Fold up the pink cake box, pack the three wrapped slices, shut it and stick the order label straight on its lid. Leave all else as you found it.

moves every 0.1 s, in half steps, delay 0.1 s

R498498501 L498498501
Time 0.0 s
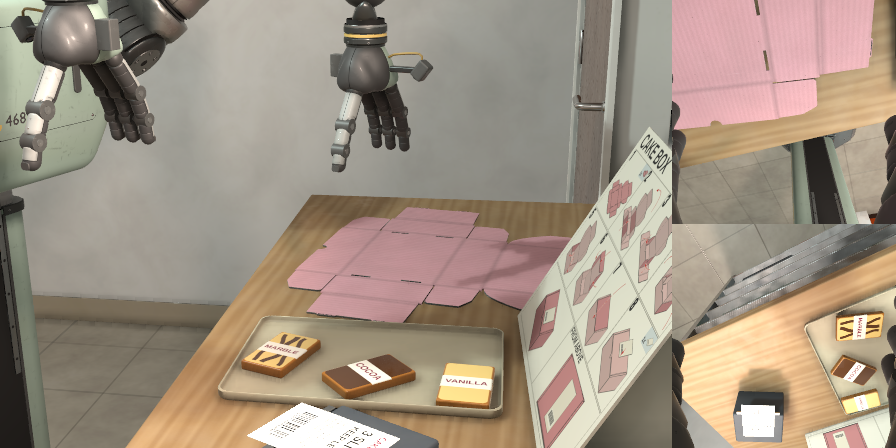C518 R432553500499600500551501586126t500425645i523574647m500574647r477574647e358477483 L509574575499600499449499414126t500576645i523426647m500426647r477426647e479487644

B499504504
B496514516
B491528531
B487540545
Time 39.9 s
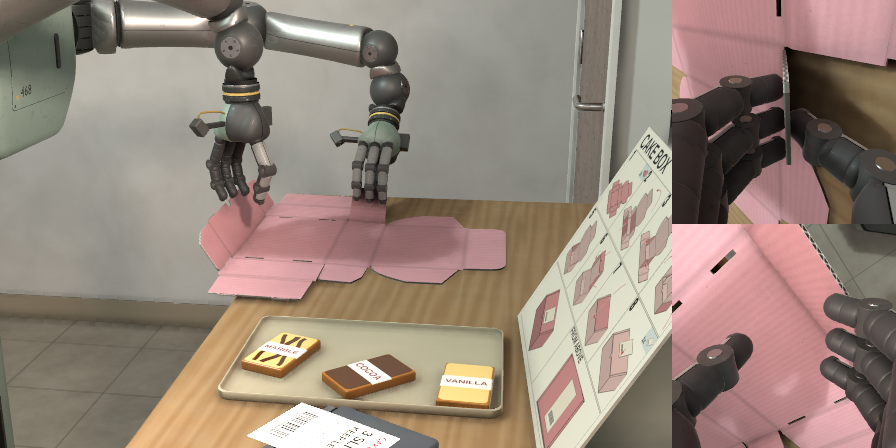C518 R462601618500600498430501572048t500470645i523534646m500535646r477532647e421504562 L514616660483571432519570568000t500510643i523491644m500495646r477498645e453544727

R517498498500528497500t500496500i500503500m500504500r500503500e506504510
R516498497500528497500t500494500i500506500m500506500r500506500
R514500495500528500500t500496500i500503500m500503500r500503500
R516500497500528500500t500494500i500506500m500506500r500506500e506500516
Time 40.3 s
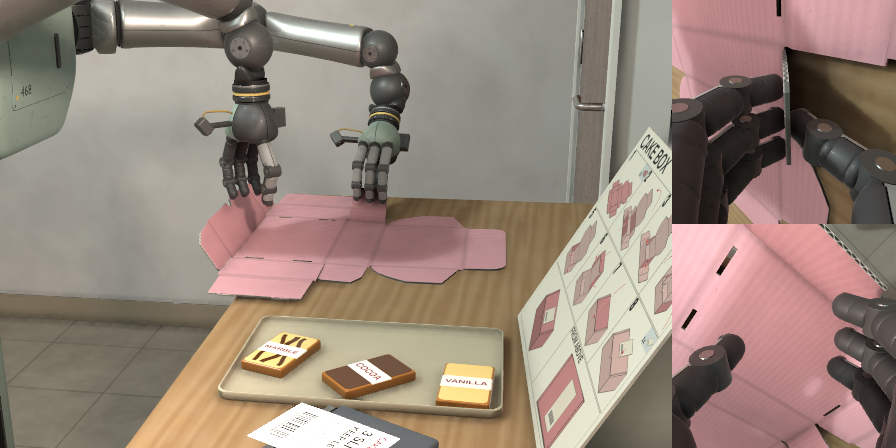C518 R466601618500600498447502585058t500465645i523539646m500541646r477537647e422504564 L514616660483571432519570568000t500510643i523491644m500495646r477498645e453544727

R516500497499528498500t500496500i500504500m500503500r500503500e501490520
R516498497499526498500t500494500i500506500m500506500r500506500e503496516 Lt500483492m500515492r500514493
R514498498502528499500t500496500i500503500m500503500r500504500e506506510
R516498497502528499500t500494500i500506500m500506500r500506500
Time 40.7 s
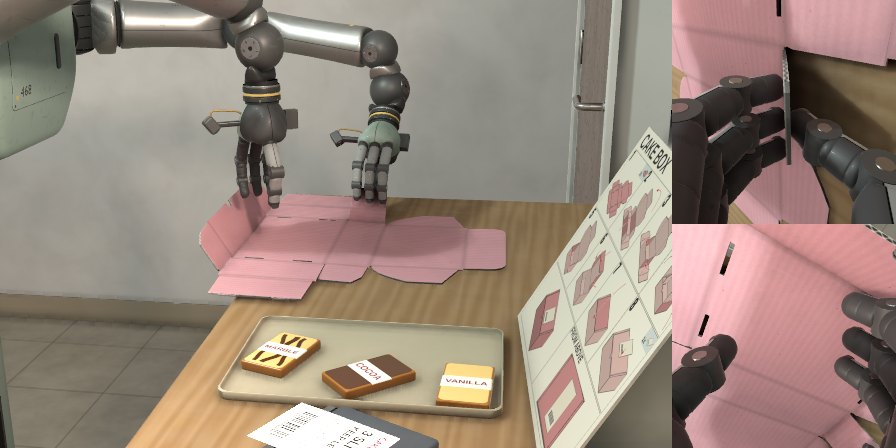C518 R470601617500600498466502594069t500459645i523544647m500546646r477542647e423503567 L514616660483571432519570568000t500510643i523491644m500495646r477498645e453544727

R514500495499528498500t500496500i500503500m500504500r500503500
R516500497499528498500t500494500i500506500m500506500r500506500
R516498497500528500500t500496500i500504500m500503500r500504500
R516498497500528500500t500494500i500506500m500506500r500506500e506504516
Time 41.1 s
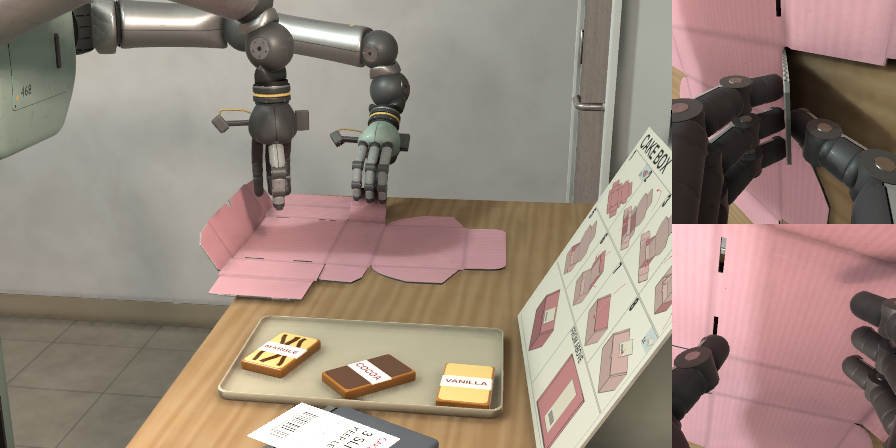C518 R474601617500600497487503599080t500454645i523549647m500552647r477548647e424505569 L514616660483571432519570568000t500510643i523491644m500495646r477498645e453544727

R514500495499528498500i500504500m500504500e501494520
R514498495500528497500t500493500i500506500m500506500r500506500e503498516
R514502498502526499500t500496500i500504500r500504500e506506513
R510520499500520500500t500494500i500506500m500506500r500506500e512520511 Li500503499m500516491
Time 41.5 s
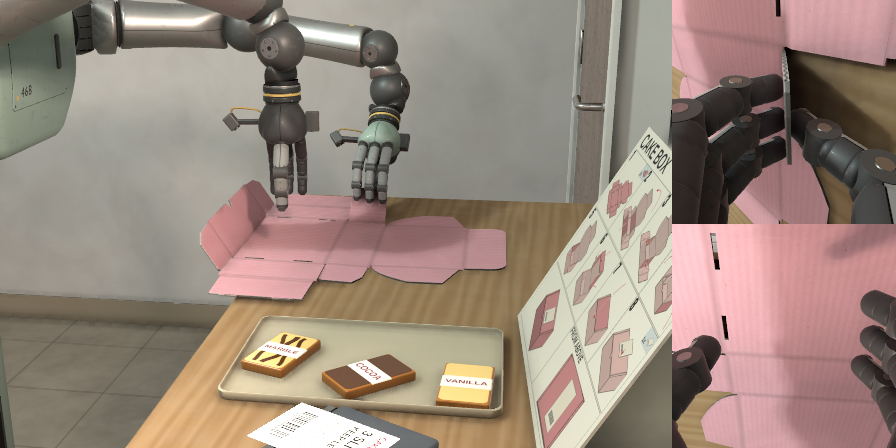C518 R478601616500600497508503600091t500448645i523555647m500557647r477554647e424504572 L514616660483571432519570568000t500510643i523491644m500495646r477498645e453544727

R506540498499514498500i500503500m500503500r500503500
R503558497t500493500i500506500m500506500r500506500
R500570497t500495500i500504500m500504500r500504500
R497562497t500493500i500506500m500506500r500506500
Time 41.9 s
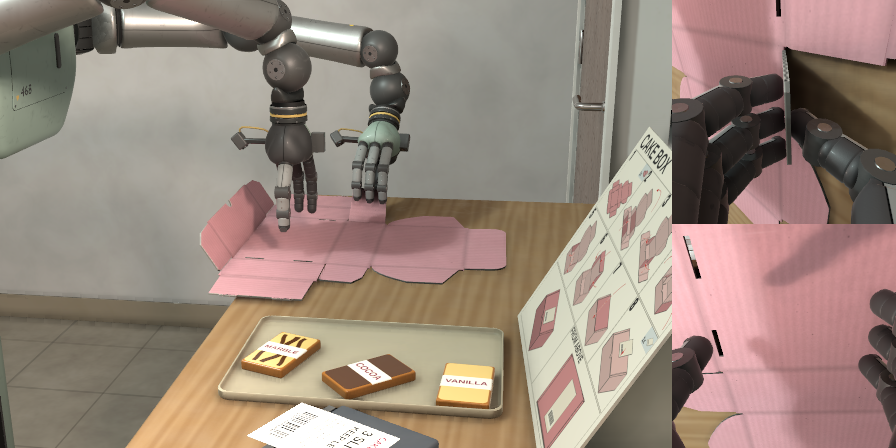C518 R480612616499600497517503598102t500443645i523561647m500563647r477559647e427510573 L514616660482571432519570568000t500510643i523491644m500495646r477498645e453544727

R497546500t500492500i500508500m500507500r500508500
R497532500t500492500i500507500m500507500
R497524500m500503500
R496516498i500500499
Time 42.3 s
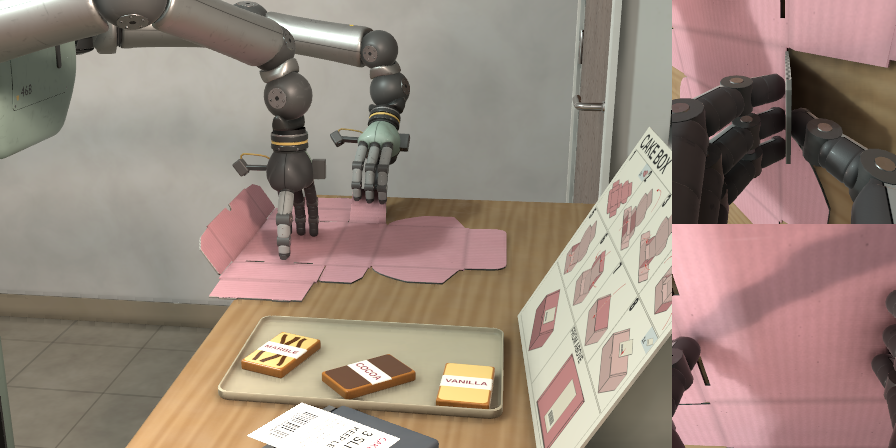C518 R480621616500600497517503599119t500435645i523569647m500571647r477567647e429517573 L514616660483571432519570568000t500511644i523492644m500495646r477498645e453544727

Ri500499500m500499500r500500499
R497514500497500503500
R497512500
Rm500499500
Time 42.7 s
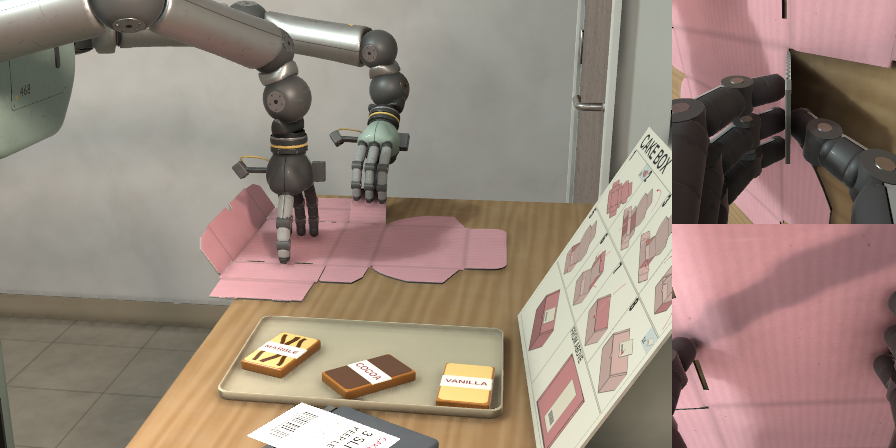C518 R480621616500600500517500599121t500433645i523570646m500571646r477568646e429518571 L514616660483571432519570568000t500511644i523492644m500496646r477498645e453544727

Ri500496501m500496500r500498501
R497518500t500501501i500497501m500498501r500497501
R497524500t500508502i500494502m500495502r500494502
R496524498t500515503i500491503m500492503r500491503
Rt500516503i500490503
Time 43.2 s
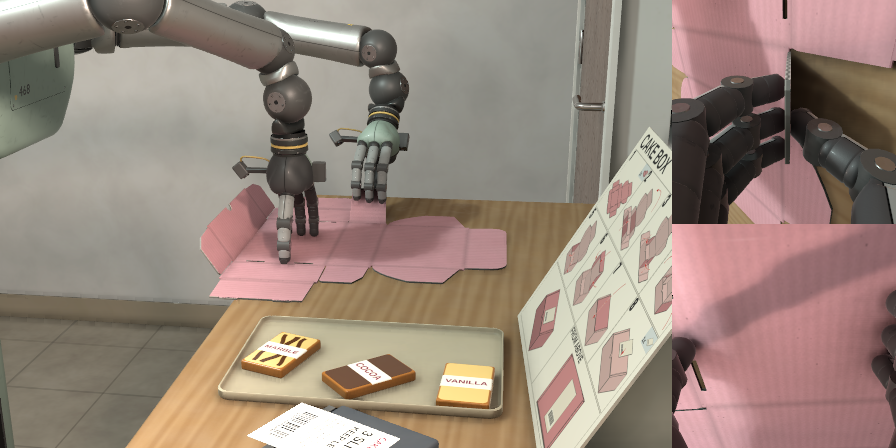C518 R480622616500600501517499599119t500433646i523568646m500570647r477566646e429518571 L514615660483571432519570568000t500511644i523492644m500496646r477498645e453544727

Rr500490502 Li500501500r500515492
hold
L496500498504500502500
L489494494517500498500t500481491i500503499m500516491
L481490487529500493500t500480490i500504498m500517490r500517491
